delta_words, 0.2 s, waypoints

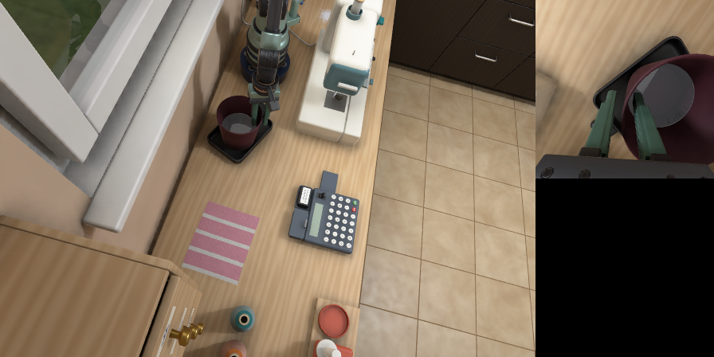R 65 821 531, -1 99 -13, -98 -3 -17, 23. Camera 908, 10 92 39, 99 -11 0

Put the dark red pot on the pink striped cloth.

R right 0 close 23
